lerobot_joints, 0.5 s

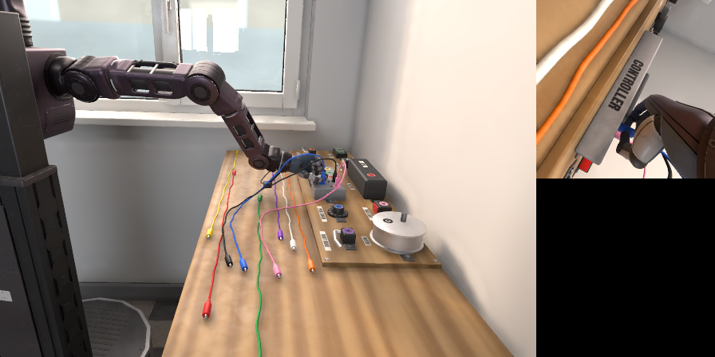R joints 22 96 -87 73 -2 -53 77, 167 -795 58, -48 -83 -29, 86 -51 3, 0, tips 13 31 89, 15 50 91, 5 38 53, -8 36 47, -18 35 43. Torso joints 614. Base. Camera -790 -745 420, 93 11 -36, 13 -99 3
{"j1.pos": 22.3, "j2.pos": 96.1, "j3.pos": -87.5, "j4.pos": 73.0, "j5.pos": -2.1, "j6.pos": -52.5, "j7.pos": 77.4, "grip.pos": 0, "thumb_x.pos": 13.2, "thumb_y.pos": 31.2, "thumb_z.pos": 88.9, "index_x.pos": 15.2, "index_y.pos": 49.5, "index_z.pos": 90.9, "middle_x.pos": 5.4, "middle_y.pos": 37.8, "middle_z.pos": 52.8, "ring_x.pos": -8.1, "ring_y.pos": 35.8, "ring_z.pos": 47.4, "little_x.pos": -18.4, "little_y.pos": 35.3, "little_z.pos": 42.6, "t1.pos": 614.0, "forward.pos": 0.0, "left.pos": 0.0, "turn_left.pos": 0.0}

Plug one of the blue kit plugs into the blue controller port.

{"j1.pos": 22.4, "j2.pos": 96.8, "j3.pos": -87.0, "j4.pos": 75.0, "j5.pos": -1.7, "j6.pos": -53.7, "j7.pos": 76.5, "grip.pos": 12, "thumb_x.pos": 13.7, "thumb_y.pos": 22.0, "thumb_z.pos": 89.4, "index_x.pos": 13.9, "index_y.pos": 57.1, "index_z.pos": 91.1, "middle_x.pos": 5.5, "middle_y.pos": 36.8, "middle_z.pos": 55.8, "ring_x.pos": -8.2, "ring_y.pos": 35.2, "ring_z.pos": 48.1, "little_x.pos": -18.4, "little_y.pos": 34.3, "little_z.pos": 45.6, "t1.pos": 613.9, "forward.pos": 0.0, "left.pos": 0.0, "turn_left.pos": 0.0}
